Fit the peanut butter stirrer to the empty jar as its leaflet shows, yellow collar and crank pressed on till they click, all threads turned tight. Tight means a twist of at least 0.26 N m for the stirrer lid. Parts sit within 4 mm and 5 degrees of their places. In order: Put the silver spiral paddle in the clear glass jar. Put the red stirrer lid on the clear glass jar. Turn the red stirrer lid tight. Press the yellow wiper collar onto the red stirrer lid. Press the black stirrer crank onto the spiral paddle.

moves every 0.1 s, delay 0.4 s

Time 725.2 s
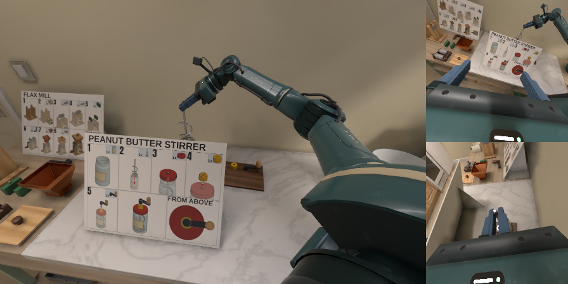C535 R470563397419559495494500600007e560547342 L416521257505552585600497496110e378545169 E463535

R500526500
R500537500
R500539500
R500541499
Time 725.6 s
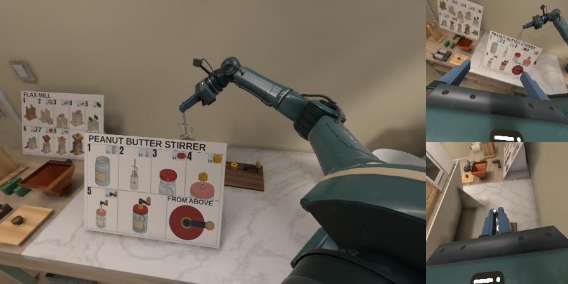C535 R470564397419559495494500600007e561548342 L416521257505552585600497496110e378545169 E463535

R500540499
R500534500
R500525500
R500513500
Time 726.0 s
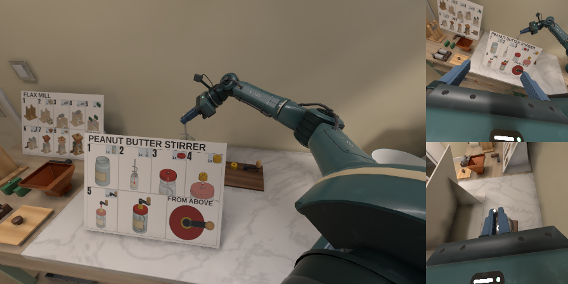C535 R469579397419559495494500600007e561555341 L416521257505552585600497496110e378545169 E463535

hold
R501501500500500500500
hold
R500501500500500500540
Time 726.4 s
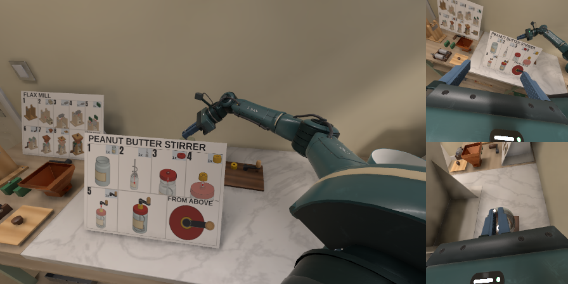C535 R469593397419559496494500600007e561559340 L416521257505552585600497496110e378545169 E463535

R500501500500500500540
R500501500500500500540
R500499500500500500540
R500499500500500500540
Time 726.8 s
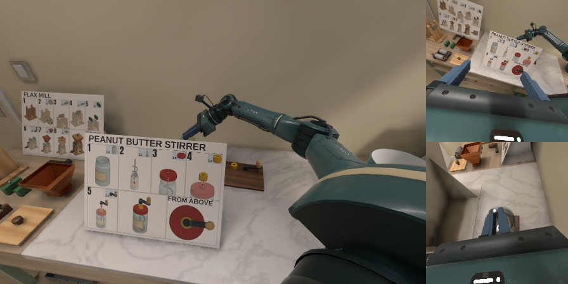C535 R470593397419558496494500600007e561560340 L416521257505552585600497496110e378545169 E463535

R500500500500500500540
R500500500500500500540
R500500500500500500540
R500500500500500500534
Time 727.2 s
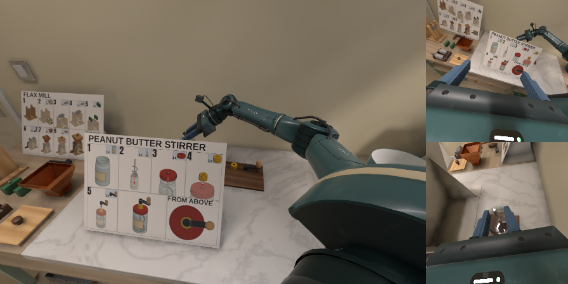C535 R470593397419558496494500600040e561560340 L416521257505552585600497496110e378545169 E463535

hold
hold
hold
R501498500
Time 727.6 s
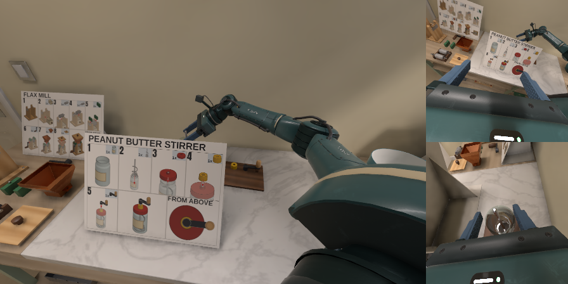C535 R470593397419558496494500600076e561560340 L416521257505552585600497496110e378545169 E463535

R508489500
R518479501500501499500
R530472506500503497500
R539473510500507493500
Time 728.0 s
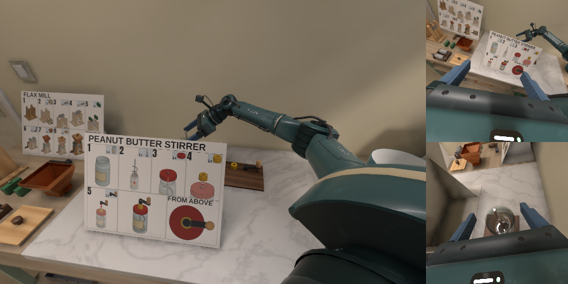C535 R470593397419559495494500600097e561559340 L416521257505552585600497496110e378545169 E463535

R541490516499514484500
R538510519498520477500e510479499
R531522512496522474500e502485501
R525527503494523474500e496491503
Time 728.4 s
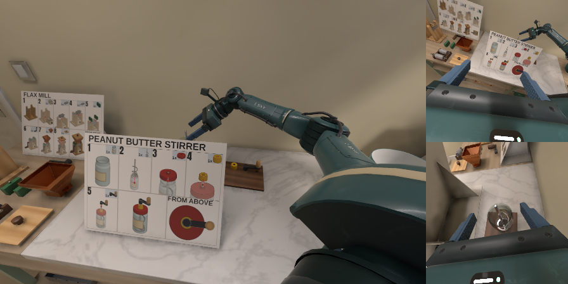C535 R479584399421561498498500600097e569554339 L416521257505552585600497496110e378545169 E463535

R517530492491523474500
R511531484489523475500
R505532476488523477500
R502531473487521479500
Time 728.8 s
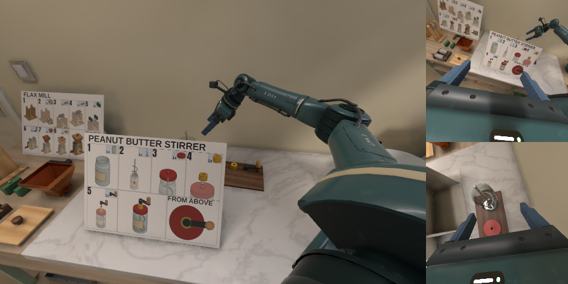C535 R494588404447584514527501596097e571547339 L416521257505552585600497496110e378545169 E463535

R501525476488517484500
R500517482491513489500
R500509490495507494500
R499503496
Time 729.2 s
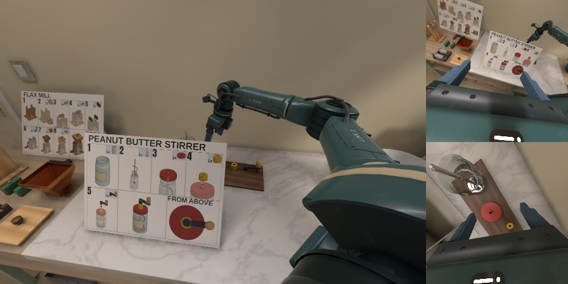C535 R499603395489599508561500579097e562547342 L416521257505552585600497496110e378545169 E463535

hold
hold
R500500500
hold
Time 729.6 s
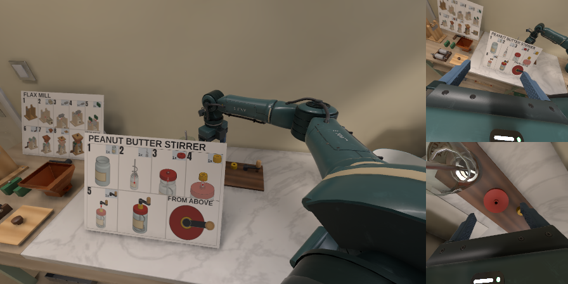C535 R499608390500600500570500571097e557548343 L416521257505552585600497496110e378545169 E463535

hold
R500512499500500500493
R500525499
R500532499500499500500
R500533499
R500530498
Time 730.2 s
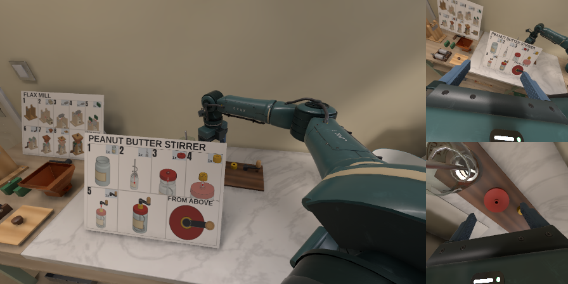C535 R498608390500600500570500571095e557549343 L416521257505552585600497496110e378545169 E463535

R500524499
R500517500
R500512500
hold
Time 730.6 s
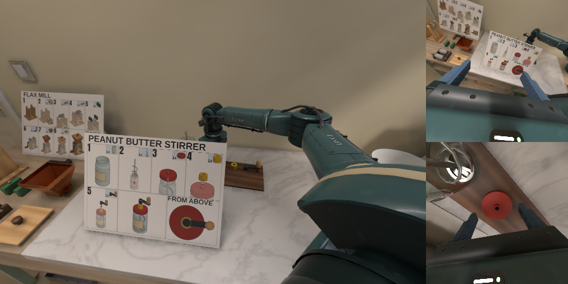C535 R498622390500600500569500572090e556555342 L416521257505552585600497496110e378545169 E463535

hold
R499500500
hold
R500500500
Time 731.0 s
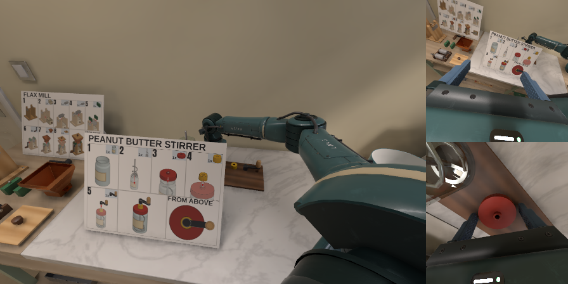C535 R498629389500600500570500572090e555557342 L416521257505552585600497496110e378545169 E463535

hold
R500500500500500500472
R500500500
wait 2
R500494500500496500500
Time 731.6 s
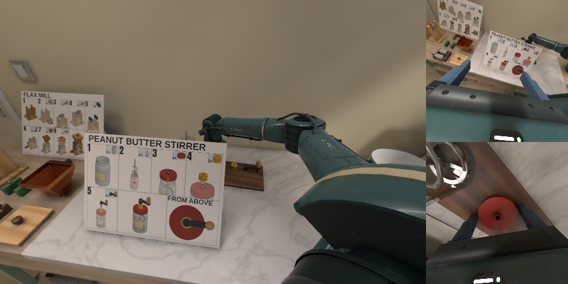C535 R498629389500600500570500572089e555557342 L416521257505552585600497496110e378545169 E463535

R500482500500490500500
R500469500500484500500
R500460500499478500500
R500454500499474500500
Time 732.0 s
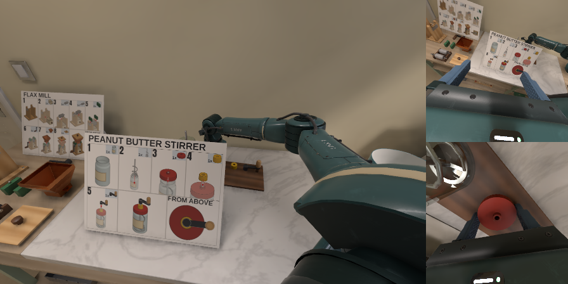C535 R498628389500600500568500573076e555556342 L416521257505552585600497496110e378545169 E463535

R499451500499473500500
R499451501500472500500
R498452502500471500500e498479502
R494456505500470499500
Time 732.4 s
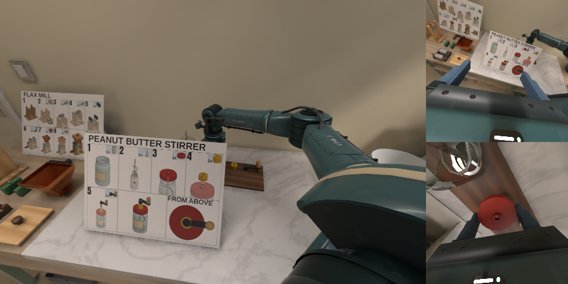C535 R498612389500600500542500591076e558550343 L416521257505552585600497496110e378545169 E463535

R489462511499469499500
R482471517499469500500
R476481522500470500500
R476489522501473500500
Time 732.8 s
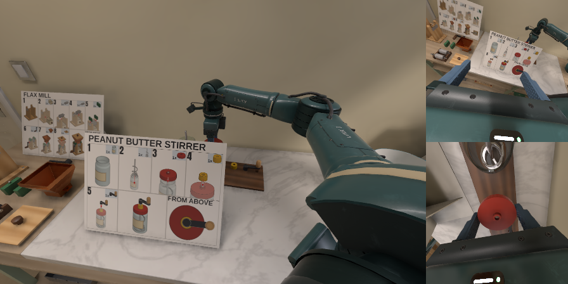C535 R498594390500600500505500600076e556542343 L416521257505552585600497496110e378545169 E463535

R479496520501479500500
R486499514501487500500
hold
hold
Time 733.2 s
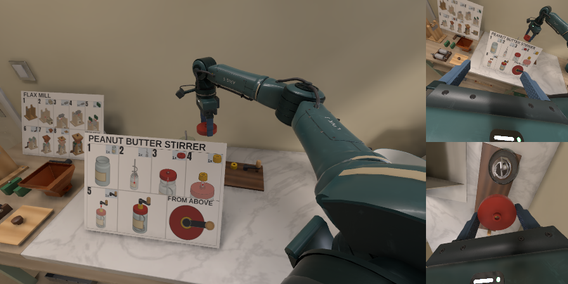C535 R489582397500600499461501592076e540537345 L416521257505552585600497496110e378545169 E463535

hold
hold
hold
R490501496
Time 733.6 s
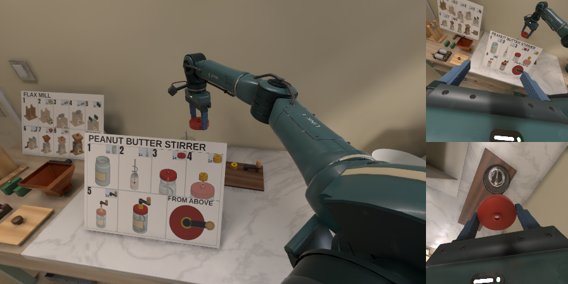C535 R485582402500600500447500585076e533536344 L416521257505552585600497496110e378545169 E463535

R480501493
R472504490
R472507489
R480512492500499500500
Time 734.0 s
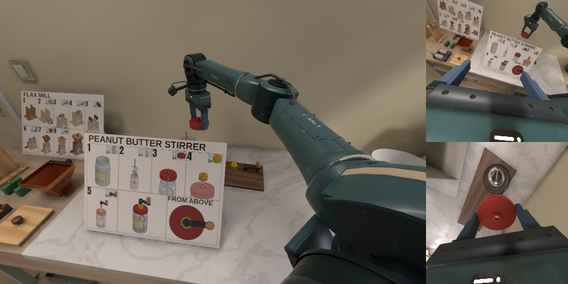C535 R483582401500600500447500585076e532537344 L416521257505552585600497496110e378545169 E463535

R491515496
R497511499
hold
hold
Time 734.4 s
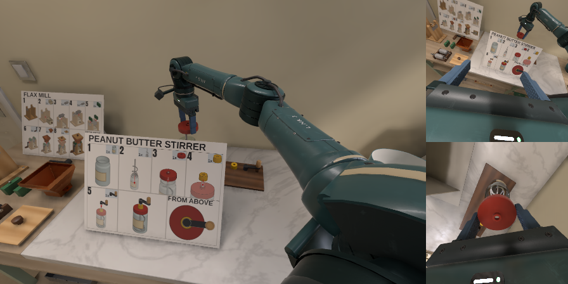C535 R472586397501600500446500584076e524538343 L416521257505552585600497496110e378545169 E463535

hold
R500501500
R500504500
R500505500
R501505500500501500500
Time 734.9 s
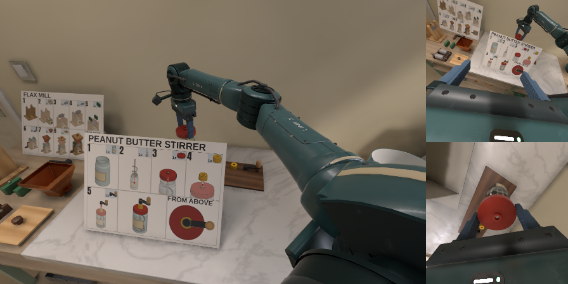C535 R472588397500600500446500584076e524539343 L416521257505552585600497496110e378545169 E463535

R501505500
R500506500
R500506500
R500506500
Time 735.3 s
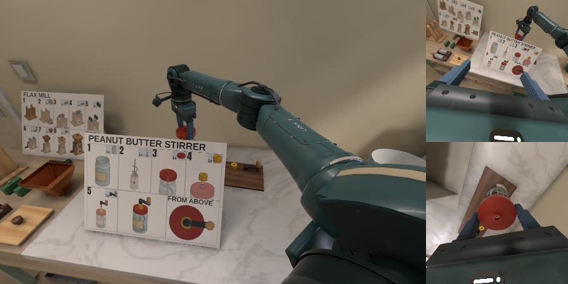C535 R472590397500600500447500585076e524540343 L416521257505552585600497496110e378545169 E463535

R500505500
R500505500
R500505500
R500506500
